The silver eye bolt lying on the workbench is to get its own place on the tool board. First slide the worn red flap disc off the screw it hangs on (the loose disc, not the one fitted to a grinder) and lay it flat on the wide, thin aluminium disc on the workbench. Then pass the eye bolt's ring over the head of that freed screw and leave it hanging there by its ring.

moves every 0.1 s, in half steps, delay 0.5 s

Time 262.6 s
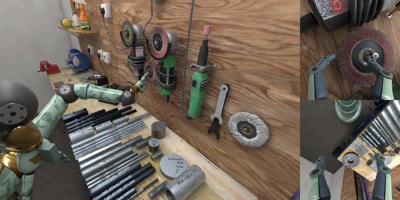C530 R452572292500600500516500599083t500450596i500549597e411559255 L496574434551475582523412459051t500531596i500469597e411576393

Li500505500
Lt500499500i500501500
Lt500495499i500508499
Lt500490499i500514498
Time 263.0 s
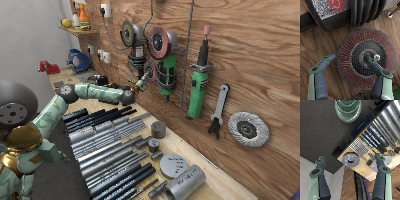C530 R452572292500600500516500599083t500450596i500549597e411559255 L497574435551475582523412459051t500531596i500469597e411576393

Lt500489498i500516497
Lt500488498i500516497
hold
hold
L496494495t500488498
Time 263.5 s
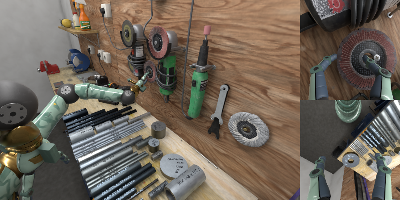C530 R452572292500600500516500599083t500450596i500549597e411559255 L497574435551475582523412458043t500527596i500473597e411576393

L493490494
L490488493
L490490492
L486494489
L483494486
L481496487
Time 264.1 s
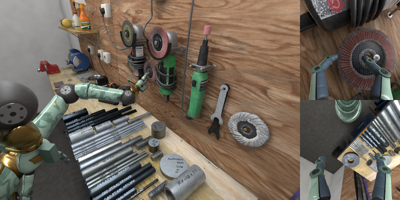C530 R452572292500600500516500599083t500450596i500549597e411559255 L497574435551475582523412458040t500526596i500475597e411576393

L479498487
L477498484
L474498481502500504500
L464498474503498507500
